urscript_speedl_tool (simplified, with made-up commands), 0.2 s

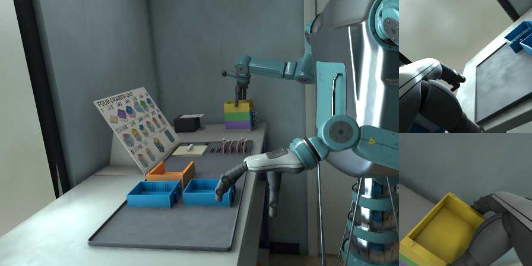R 174 254 1597, -19 98 2, 31 4 95, 96, tips 17 -13 122, 21 113 120, 4 112 123. L 69 302 611, -42 91 1, 91 42 -1, 96, tips 15 12 123, 21 -106 124, 4 -106 125. Base. Camera 1184, -2 23 97, 100 9 0

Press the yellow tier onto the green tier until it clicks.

right: speedl(in_tool([0.009, -0.001, -0.058, 0.00, 0.00, 0.00]), a=5)
right: rq_move(0)
right: set_thumb([0.000, 0.000, 0.000])
right: set_index([0.000, 0.000, 0.000])
right: set_middle([0.000, 0.000, 0.000])
left: speedl(in_tool([0.000, 0.000, 0.000, 0.00, 0.00, 0.00]), a=5)
left: rq_move(0)
left: set_thumb([0.000, 0.000, 0.000])
left: set_index([0.000, 0.000, 0.000])
left: set_middle([0.000, 0.000, 0.000])
set_base([0.000, 0.000, 0.00])
